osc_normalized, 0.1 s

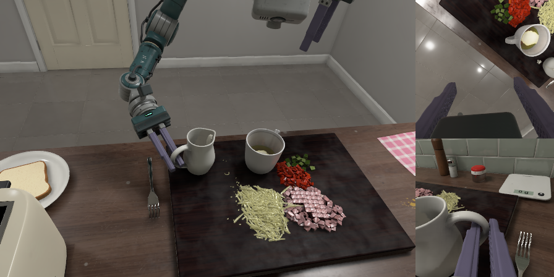R 456 -316 96, 87 38 -31, 35 -92 -15, 10. L 295 13 298, 0 -16 -99, 71 -69 11, 80. Camera 881 -352 578, -71 17 -69, 17 98 7

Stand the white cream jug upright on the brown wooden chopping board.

[0.000, 0.000, -0.006, 0.000, 0.000, 0.000, 1.00, 0.000, 0.000, 0.000, 0.000, 0.000, 0.000, -1.00]
